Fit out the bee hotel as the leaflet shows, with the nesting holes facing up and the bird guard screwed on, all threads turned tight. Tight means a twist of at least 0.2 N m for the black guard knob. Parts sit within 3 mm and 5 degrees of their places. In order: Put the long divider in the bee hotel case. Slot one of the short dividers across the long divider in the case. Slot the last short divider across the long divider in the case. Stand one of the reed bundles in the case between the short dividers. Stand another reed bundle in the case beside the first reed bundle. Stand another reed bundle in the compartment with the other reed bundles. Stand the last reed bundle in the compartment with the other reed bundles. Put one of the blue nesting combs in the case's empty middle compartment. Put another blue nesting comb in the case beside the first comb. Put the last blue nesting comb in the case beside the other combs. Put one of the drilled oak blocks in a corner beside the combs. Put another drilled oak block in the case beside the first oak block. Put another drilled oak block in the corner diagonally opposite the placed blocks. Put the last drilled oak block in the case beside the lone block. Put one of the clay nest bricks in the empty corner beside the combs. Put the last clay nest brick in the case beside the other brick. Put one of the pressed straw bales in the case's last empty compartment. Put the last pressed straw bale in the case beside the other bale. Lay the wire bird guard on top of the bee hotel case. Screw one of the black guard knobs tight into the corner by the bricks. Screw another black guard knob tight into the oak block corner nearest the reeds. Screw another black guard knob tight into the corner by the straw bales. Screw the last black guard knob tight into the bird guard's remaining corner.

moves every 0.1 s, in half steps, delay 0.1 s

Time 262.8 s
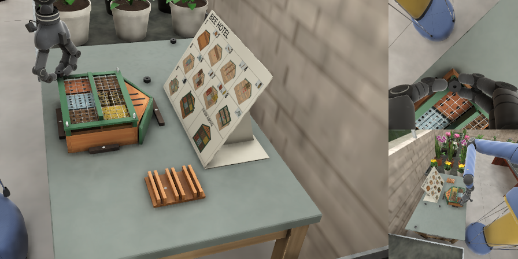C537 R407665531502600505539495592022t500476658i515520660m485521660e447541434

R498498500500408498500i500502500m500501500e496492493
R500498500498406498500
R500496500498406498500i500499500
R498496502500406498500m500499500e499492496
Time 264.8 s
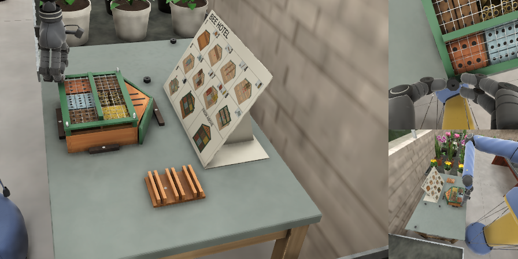C537 R408665531501600500505500400027t500475659i515524660m485524660e451534443

R496498501500406500500
R496498501502406498500
R496496501502408498500e497492486
R498496498500408500500
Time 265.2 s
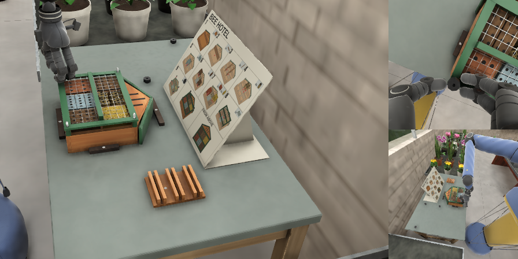C537 R407665532501600501570500428027t500475659i515524660m485524660e451532443

R498496500500406500500
R496498501500408500500e498494490
R496498501500416500500
R496498501500450500500
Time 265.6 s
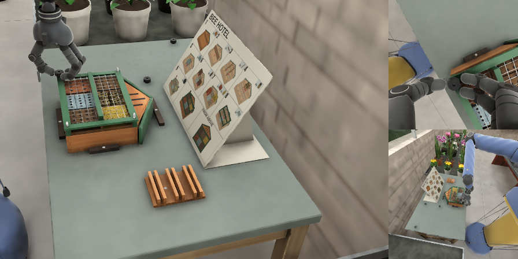C537 R407665531501600502599499490027t500475659i515524660m485524660e451530443

R498496500500484500500
hold
hold
R497500503500502500500t500505500i500495500m500495500
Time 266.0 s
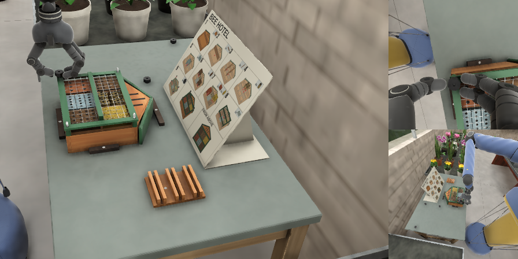C537 R407665531500600502599499512027t500475659i515524660m485524660e451530443

R497500503500506500500
R496500501500514500500i500495500m500495500
R498498500500528500500t500503500i500495500m500495500
R498498500500556500500t500498499i500495500m500495500e494504493
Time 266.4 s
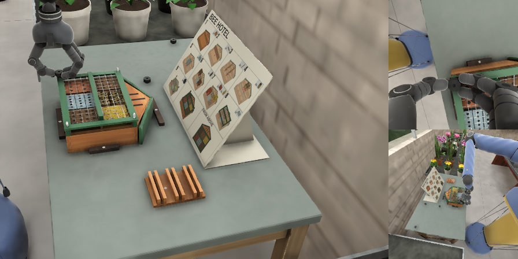C537 R407665531500600502600500507018t500479659i515519660m485520660e451530443

R496498501500582500500t500501498i500498499m500499499
R496498501500594500500t500507495i500495496m500496497e496506491
R496498501500596500500t500513493i500491495m500492495
R496496501500596500500i500491495
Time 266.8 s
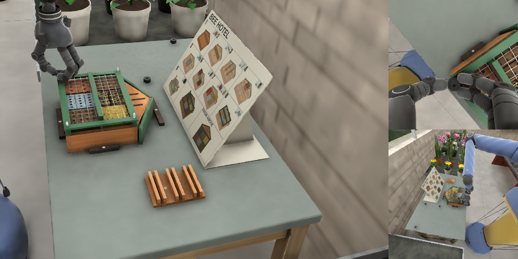C537 R407665531501600502589500455015t500479658i515517660m485517659e451531443

R498496500500596502500t500513494i500490495m500491496e493506485
R498496498500598502500t500512495i500490496m500492497
R498496498500596500500t500511495
R496496499500594500500t500510495i500491496m500493497e496506489
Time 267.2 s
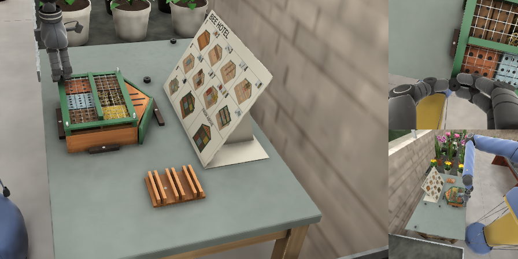C537 R407665532500600502536502407012t500481658i515516659m485515659e451533442

R496496499500596500500i500492496m500494497
R496496499500598500500t500509496i500493497m500495498e496506489
R496496499500598500500t500508496
R496496499500596502500e493506485
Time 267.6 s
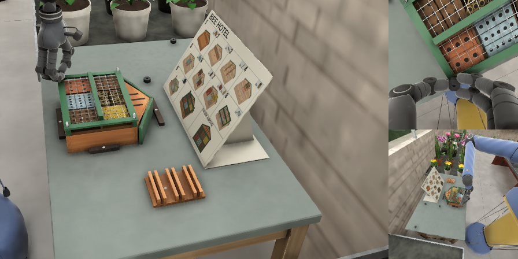C537 R408665532501600502466502406012t500481658i515516659m485515659e451535442

R495498497500594502500t500508496i500494497m500496498
R495498497500596500500t500508496e495504487
R496496499500596500500
R494496499500596500500
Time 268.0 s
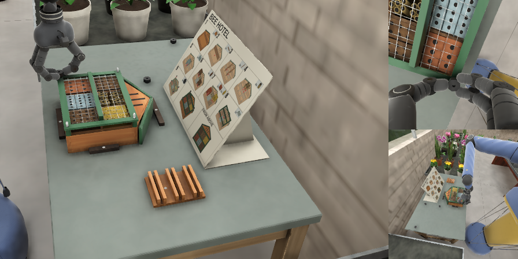C537 R408665532501600502412501452013t500480658i515516660m485515659e450536441

R494498499500598500500e496508489
R494498499500598500500t500507496
R494496499500596502500
R494496499500596502500e492506483
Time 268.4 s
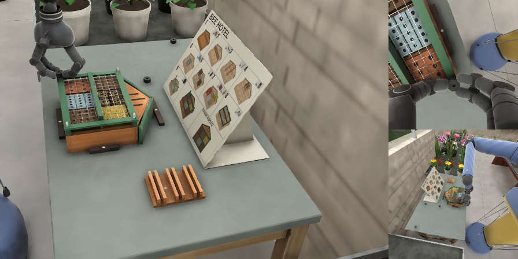C537 R408665532501600502403501522013t500480658i515516660m485515659e450538440

R494496499500596500500
R494496499500596500500e496502489
R494496501500596500500
R494496501500596500500
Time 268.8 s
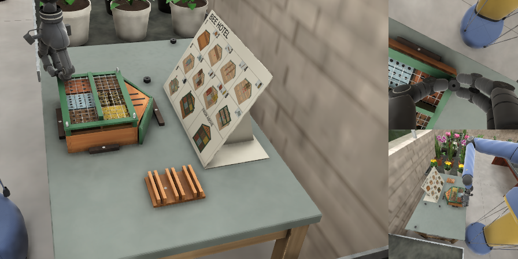C537 R408665531501600502441499581013t500480658i515516660m485515659e449539439

R494496501500596500500e496506489
R494496501500596500500
R494496501500596500500e495506487
R494496501500596500500
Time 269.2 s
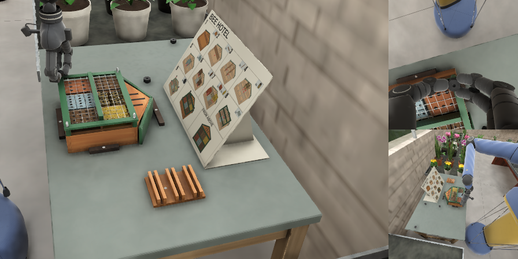C537 R408665531501600501510499599013t500480658i515516660m485515659e449540438

R494496501500596500500e497502486
R494496501502596500500
R496496501500594500500
R496496501500564502500e494500491
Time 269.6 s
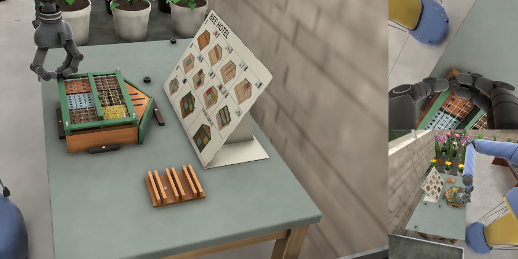C537 R408665531501600502573498568013t500480658i515516660m485515659e448542437

R496496501500526500500
hold
hold
R496494501500494500500t500506498
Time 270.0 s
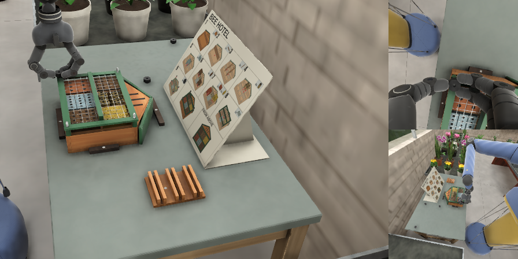C537 R407665531501600501590499544013t500481658i515516660m485515659e448542437

R496494501500488500500t500503499i500498499m500498499
R498494500500474500500t500499500i500501500m500501500
R498494500500454500500t500498500i500501500m500502500
R498496502500430498500t500497500i500502500m500503500
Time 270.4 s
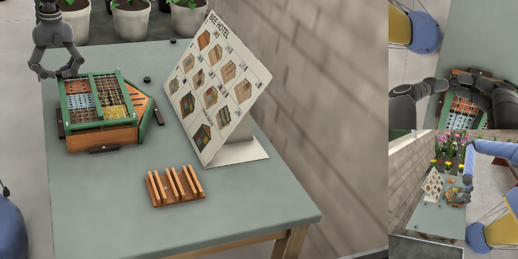C537 R407665531500600502585499553014t500480658i515517660m485516660e448542437

R498496502500412498500t500496500i500503500m500504500e501492494
R497498503500404498500t500495500i500506499m500507500
R497498503500404500500m500507500e500490492
R496498501500402500500t500499500i500503500m500504500
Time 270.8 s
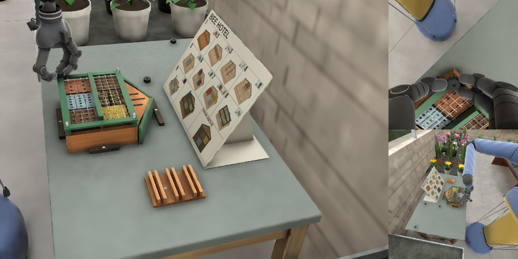C537 R408665531501600502540498592023t500476658i515521660m485520660e448541438

R498498500500402498500m500501500
R498498500500404498500e499494496
R498496500500404498500
R498496502500402498500
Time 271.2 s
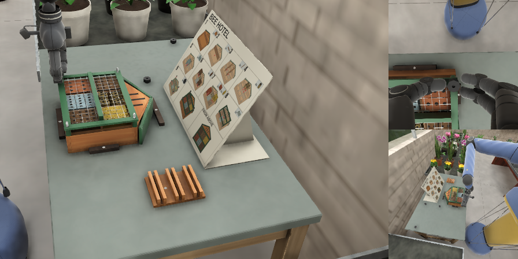C537 R407665531501600502468499595027t500475658i515524660m485524660e449539438

R498498502500402500500e498492492
R498498502500402500500
R496498501500404498500
R496498501500402498500e500494498
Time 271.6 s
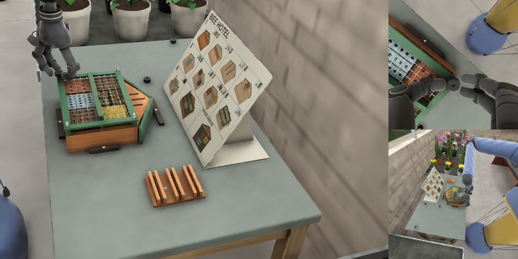C537 R408665531500600502413499549027t500475658i515524660m485524660e449538439

R497498503500402498500
R497496503500404498500e501492494
R496498501500404498500
R498498500500402500500e497492497
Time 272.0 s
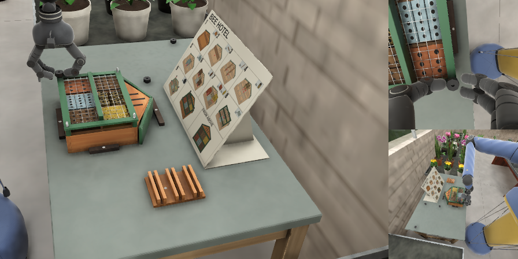C537 R408665532501600502402501478027t500475658i515524660m485524660e450537440

R498498500500404500500
R497496503500404498500
R494498501500402498500e500494500
R496498501500402498500
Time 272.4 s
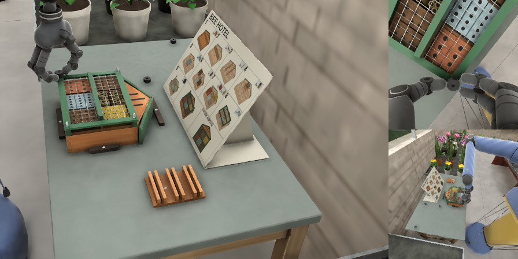C537 R408665532501600502442502419027t500475658i515524660m485524660e450536441

R498498502500404500500e499490496
R498496500500404500500
R496496501500404498500
R496498501500404498500e500494498
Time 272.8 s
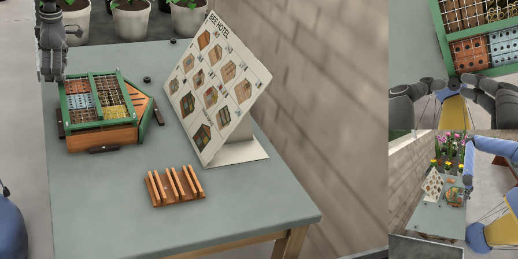C537 R408665532500600501512501401027t500475658i515524660m485524660e451533442

R496498501500404498500
R496498501500402500500
R496498501500402500500e497494495
R498498500500402498500
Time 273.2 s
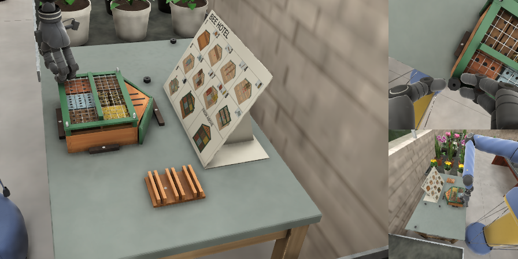C537 R407665532501600501574500433027t500475658i515524660m485524660e451533443

R498496500500406498500e499490496
R496496501500406498500
R496498501500434500500
R496498501500472500500
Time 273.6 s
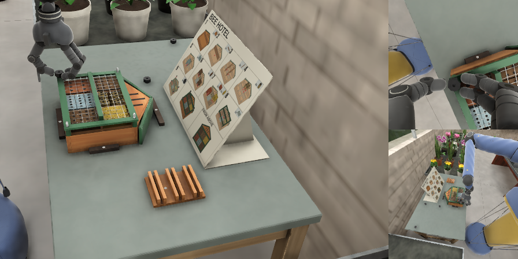C537 R407665532501600502600499499027t500475658i515524660m485524660e452531444

R498498500
hold
hold
hold
R498498500500502500500t500505500i500495500m500495500
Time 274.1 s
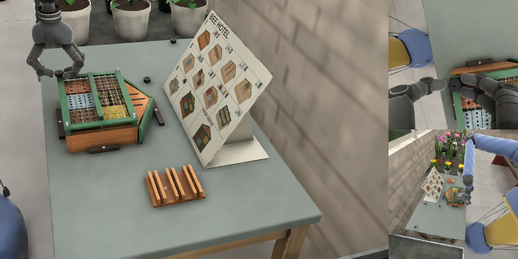C537 R407665531501600502599499511027t500475658i515524660m485524660e452531444

R498498500500506500500
R496498501500514500500i500495500m500495500
R496498501500528500500t500498500i500495500m500495500e497498497
R498498502500556500500i500495500m500495500
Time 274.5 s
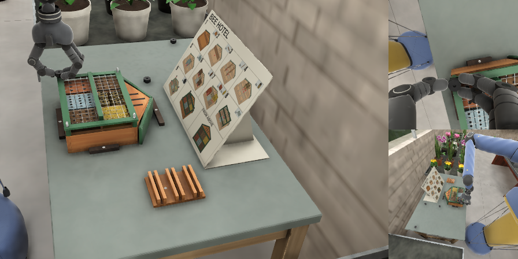C537 R407665531501600502600499503018t500479659i515519660m485519660e451531443

R498498502500580500500t500501499i500498499m500499499
R496498501500592502500t500508496i500495497m500495497e494506489
R496498501500594502500t500514493i500491494m500491494
R496496501500596500500t500513493i500490494m500490494
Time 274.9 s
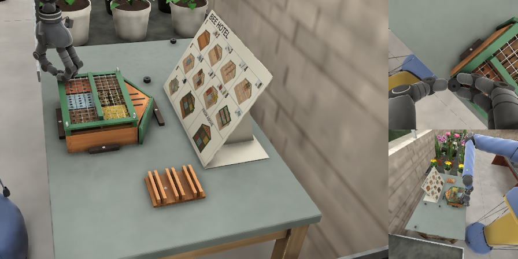C537 R407665532501600502585500447014t500480657i515516659m485517659e451532443

R496496501500596500500t500513494i500489495m500489495
R498496500500594500500i500490496e496506489
R498494498500594500500t500511495m500491497
R496496499500594500500t500510495i500491496e495506487
